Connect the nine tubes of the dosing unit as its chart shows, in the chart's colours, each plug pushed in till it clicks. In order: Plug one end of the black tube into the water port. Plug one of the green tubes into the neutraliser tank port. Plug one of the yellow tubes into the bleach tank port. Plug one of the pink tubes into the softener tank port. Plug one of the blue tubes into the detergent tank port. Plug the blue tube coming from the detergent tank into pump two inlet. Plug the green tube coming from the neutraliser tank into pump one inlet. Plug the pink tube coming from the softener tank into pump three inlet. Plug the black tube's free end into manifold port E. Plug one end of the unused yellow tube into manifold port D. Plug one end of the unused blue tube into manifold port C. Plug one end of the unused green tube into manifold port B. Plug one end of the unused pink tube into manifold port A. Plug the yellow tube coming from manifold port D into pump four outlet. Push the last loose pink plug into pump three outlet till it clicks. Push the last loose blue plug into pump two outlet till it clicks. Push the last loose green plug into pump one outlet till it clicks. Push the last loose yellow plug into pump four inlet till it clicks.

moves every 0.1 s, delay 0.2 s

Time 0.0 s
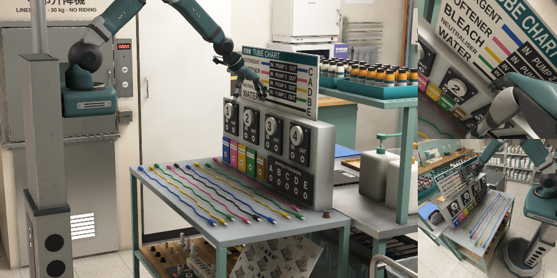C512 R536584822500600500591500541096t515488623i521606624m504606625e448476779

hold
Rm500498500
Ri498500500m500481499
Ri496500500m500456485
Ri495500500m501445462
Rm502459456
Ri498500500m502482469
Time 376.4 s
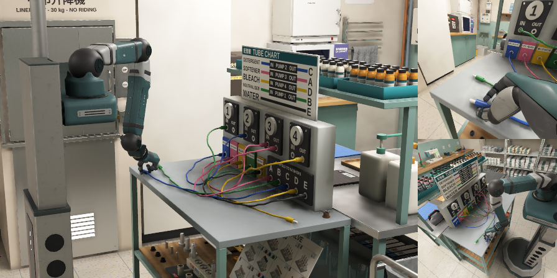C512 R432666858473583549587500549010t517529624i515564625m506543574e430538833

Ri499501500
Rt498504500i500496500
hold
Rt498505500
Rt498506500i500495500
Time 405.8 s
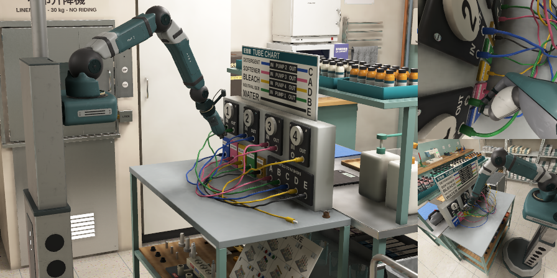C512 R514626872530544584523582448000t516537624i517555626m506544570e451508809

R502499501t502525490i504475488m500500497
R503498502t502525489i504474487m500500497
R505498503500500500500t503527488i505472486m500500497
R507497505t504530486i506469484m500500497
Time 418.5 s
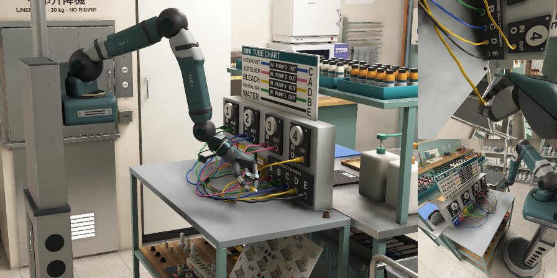C512 R529635711526573437587509548002t517535624i516560626m507545562e468506734

R497485525478472512500
R498486526478471511500
R498487526478471510500t501523490i505474488
R497487526479471509500t499516494i503481493
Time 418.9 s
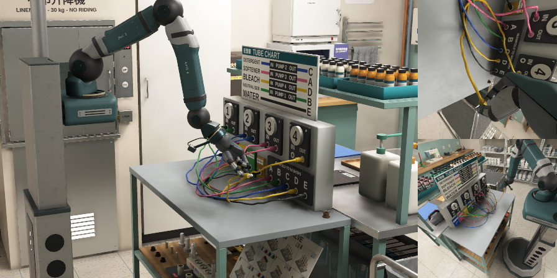C512 R527626722545555430556543570002t517535624i516560626m507545562e465498741

R498487526479471509500t499511496i503486495
R498488526479470509500
R499488526479470508500
R503489526481471507500t499512496
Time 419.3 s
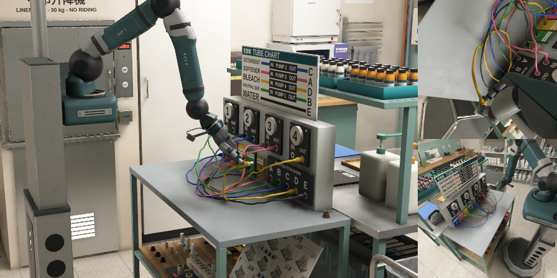C512 R526621731565543438523567570003t517535624i516560626m507545562e463493748

R512494529485475505500
R523498531490481504500
R531503530496488503500
R535506529499493502500
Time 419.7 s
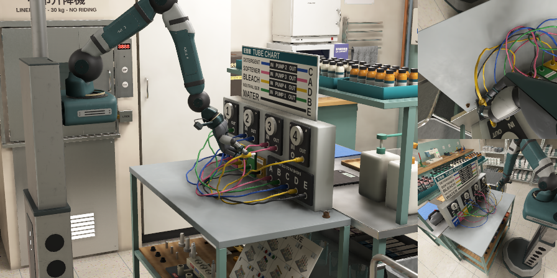C512 R531618744582536455495582557003t516535624i517560626m507545562e462491754

R535508528502496501500
R535507528503498501500t499515495i502482493
R534507526503499501500t499517494i502480492
R531507523502499501500t500520493i503477491
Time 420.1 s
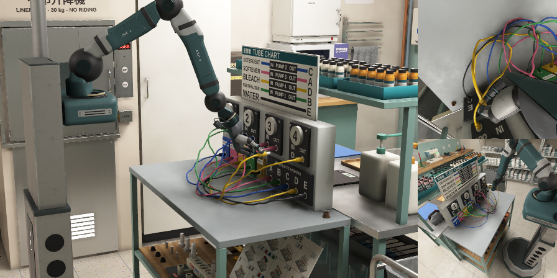C512 R548621757584539462488581557003t516535624i516560626m507545562e466498760

R526507519502499501500t501523491i505475489
R521506515t501521492i505476490
R518505511t500513496i503484494
R515504508t499511497i503485495
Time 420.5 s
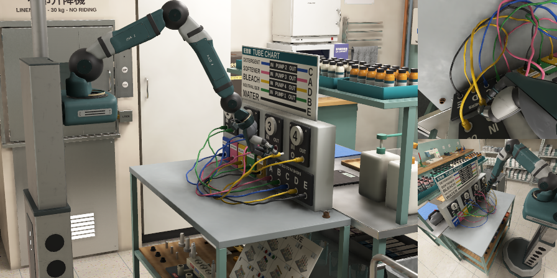C512 R557624763584541463487580559002t516535624i515560626m507545562e470505763

R509503505
R503500502500500500500t499512496
R500500501
hold
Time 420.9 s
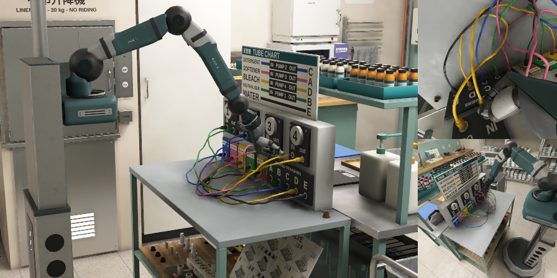C512 R562625766584541464487580559003t516534624i516560626m507545562e472508764

hold
hold
hold
R502499500499499502500
R504499501499499505500
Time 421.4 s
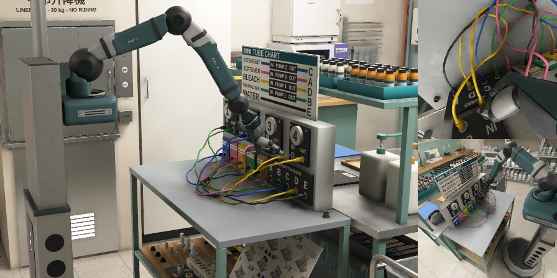C512 R562625766584541464487579559003t516535624i516560626m507545562e472508764

R505499501499499505500
R505499501
R504499501500500501500
R504500502
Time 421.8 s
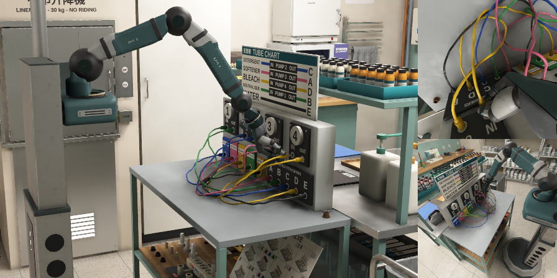C512 R563625766582545464482580558003t516535624i516560626m507545562e472509764

R504500502
R504500502
hold
hold
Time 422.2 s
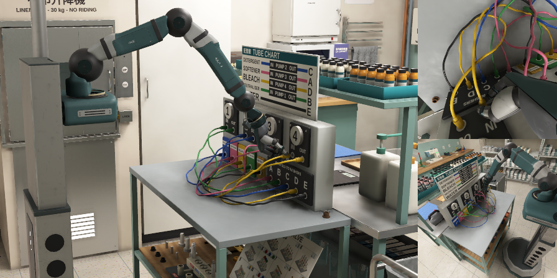C512 R565625767582545464481579558003t516535624i516560626m507545562e473510765

Rt499515495i502482493
Rt499513496i502484494
Rt500516494i503481492
R502499500t500521492i504476490
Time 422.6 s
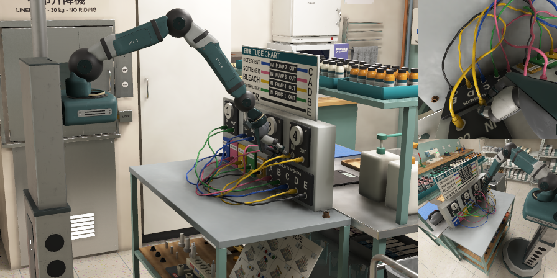C512 R565625767582545464481579558003t516535624i516560626m507545562e473510765

R503499500t501524490i505473488
Rt501527489i504471486
Rt502530486i503468483
R502500501
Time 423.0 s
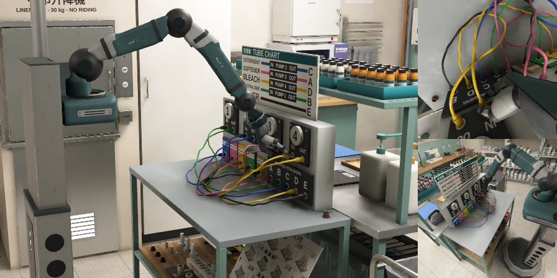C512 R565625767582545464482579558002t515535624i517559626m507545562e473510765

R503500501
R504499501t503529487
R506499501
R507499502
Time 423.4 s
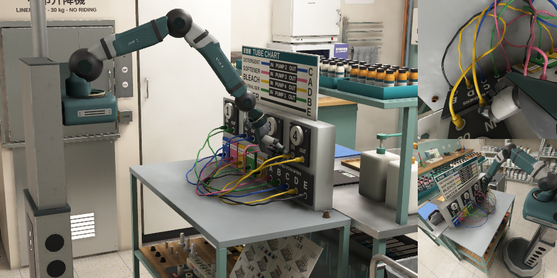C512 R565625767582546464481579558002t515536624i516559626m507545562e473510765

R508499503
hold
hold
hold
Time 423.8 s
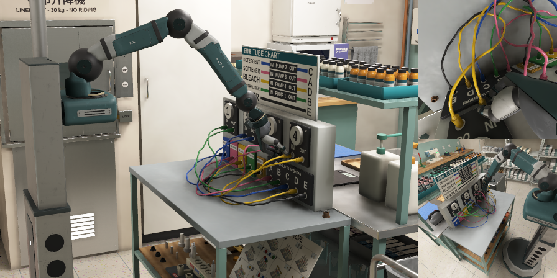C512 R567625768582546464481579558002t516535624i516559626m507545562e473511765

hold
R502500500t501523491i505475489
R500500500500500500500t500508497i501491497
R499500500t500499500i500501500
R497500499499499501500t500497500i500503500
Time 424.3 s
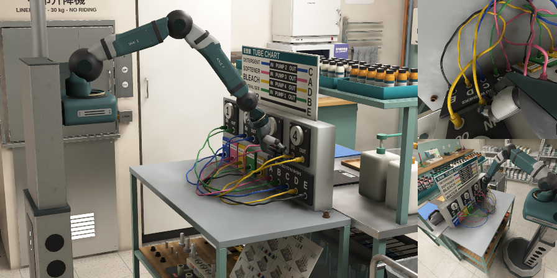C512 R567625768582546464481579558002t516535624i516560626m507545562e473511765

R494500497498498502500t500495500i500504500
R491500496498497503500t500495500i500504499m500499505
R491500496498498503500m500499504
R494500497499498502500t499499500i499501500m499499507
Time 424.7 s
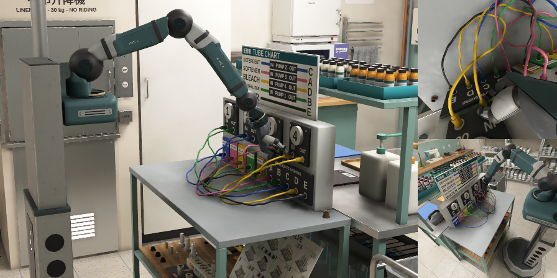C512 R565625767581547465478580556008t516531624i515563626m507545563e473510765

R497500498499499501500m499500504
Ri500499500
Rm500500502
Rm500500502
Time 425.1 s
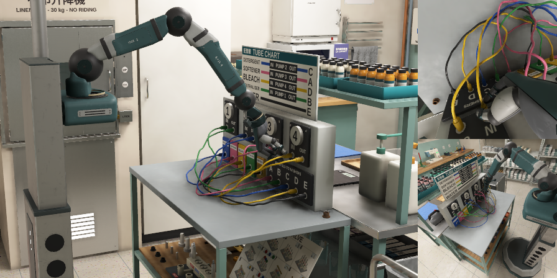C512 R563625766581548466475580554010t515529624i515565625m506543570e472509764

Rt500504500i500496500m500500505
hold
R499501500t500504500i500496500
Rt500503500i501495500
R499500500t500503500i501495500
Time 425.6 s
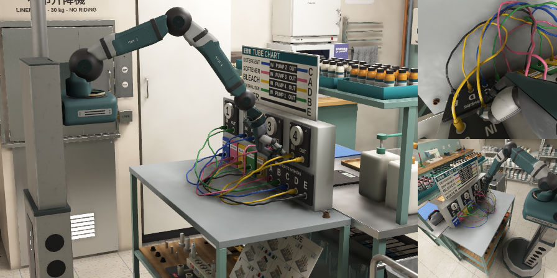C512 R562626766581548466475580554004t515533624i515561625m506543575e472509764

Rt500503500i501495500
Rt500503500i500495500
Rt500504500i499500500
Rt499500500i500498499
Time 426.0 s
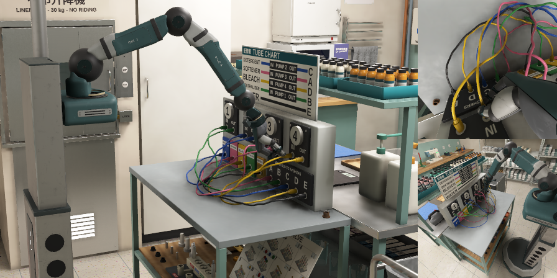C512 R562626766581548466475580554000t515536624i516557626m506543575e472509764

Rt501512496i503486495m500500498
Rt503525489i506472487m500500497
Rt504534482i507465480m500500497
Rm500500497
Rt504533483m500500497
R502500500m500500497
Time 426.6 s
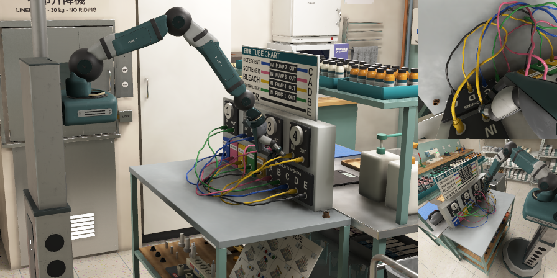C512 R562626766581548466475580554000t516538624i516555625m506544571e472509764

R503500501t504533483m500500497
R506499502i507466480m500500497
R509498503
R511497504m500500497
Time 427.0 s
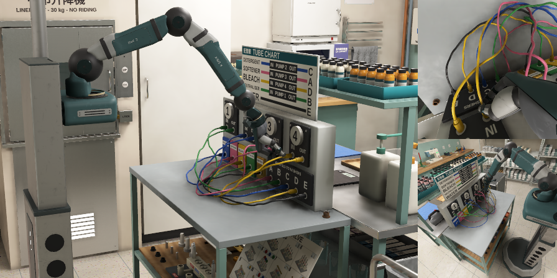C512 R563626766581548466475580554000t516538624i516555625m506544568e472509764

R513497506500499499500
R515497506m500500497
R517497506
R516498506
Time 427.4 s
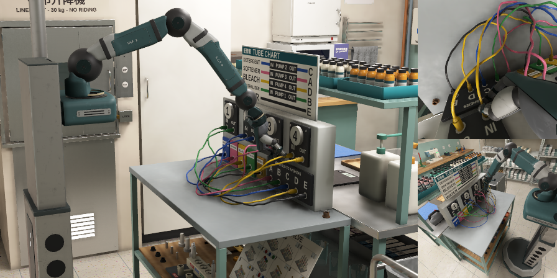C512 R564625767581549466475580554000t516538624i517555625m506544565e473510765

R514497505m500501499
R515497504
R516496504
hold
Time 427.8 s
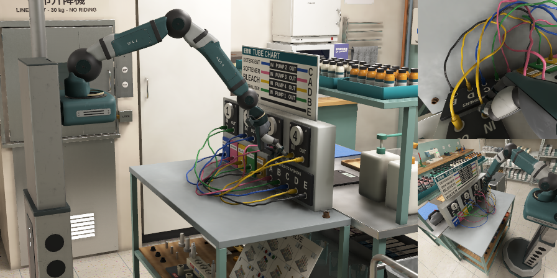C512 R564625767580549466474580555000t516538624i517555625m506545563e473511765

hold
R507499501
R499502499500500498500
R499502498
hold
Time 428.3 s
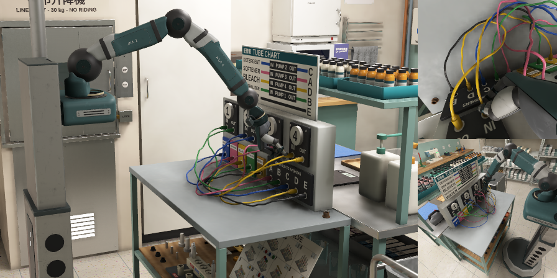C512 R564625767581548466475580554000t516538624i517555625m506545563e473510765

R500501500
hold
Ri507466481
Rt502522490i504477489m500500502
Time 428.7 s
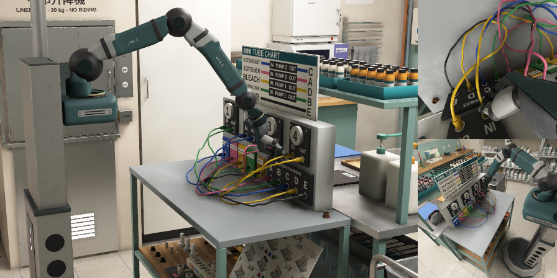C512 R564625767581548466475580554000t516538624i516555625m506545563e473510765

R499500501t500500498i500500498m500500505
R495495504500499500500t500484500i499517500m500498508
R489490508500498500500t500481501i499521500m500499508
R481484505t500482501i499519500
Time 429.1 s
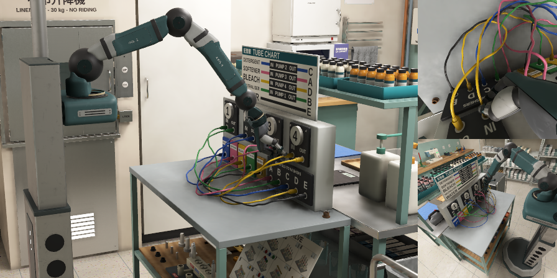C512 R564625767581548466475580554000t515536623i516556625m506544566e472509765

R475481499t499492500i499507500
R468475491500501500500t500499500m500500502
R464469486500502500500
R463462484500502501500i500499500
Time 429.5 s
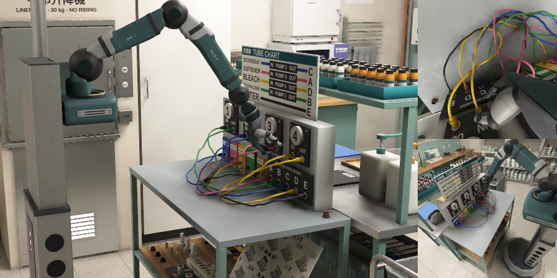C512 R555618768582548468475580554026t515518624i515575625m506544573e466498765

R466459484500502501500
R471460486500502500500
R475464487500502500500
R481472490500502501500
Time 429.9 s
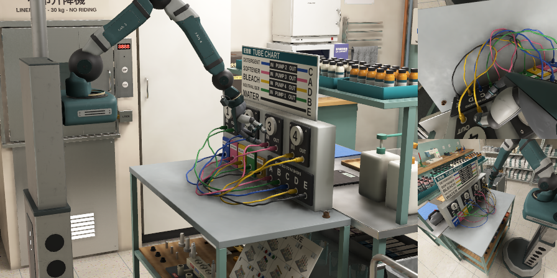C512 R540603762581548465476580554025t515519624i515575625m506543574e452481761

R487481492
R494491495500501500500
hold
hold
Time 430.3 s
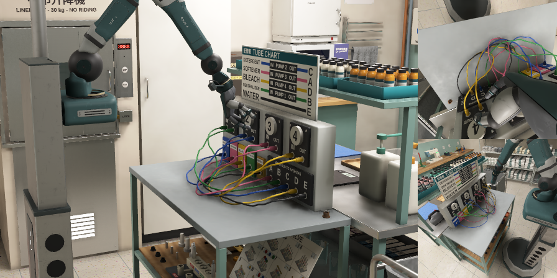C512 R533592758580548464477580555025t515519624i515575625m506543574e444474759

R501499500
hold
hold
hold
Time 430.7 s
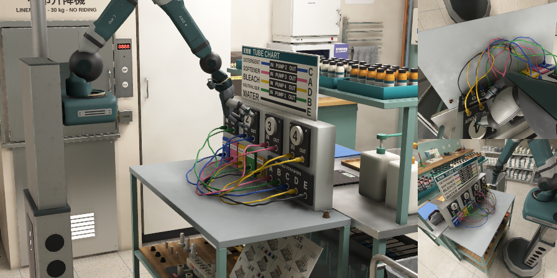C512 R533592758580548463477580555025t515519624i515575625m506543574e443474759

hold
hold
hold
hold
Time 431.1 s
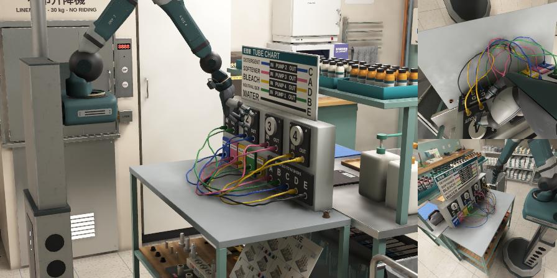C512 R533592758580548463477580555025t515519624i515575625m506543574e444474759

hold
hold
hold
hold
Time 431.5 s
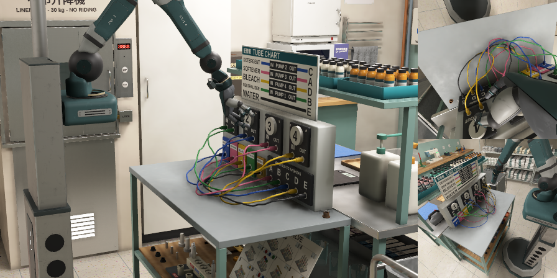C512 R533592758580548463477580555025t515519624i515575625m506543574e444474759

done
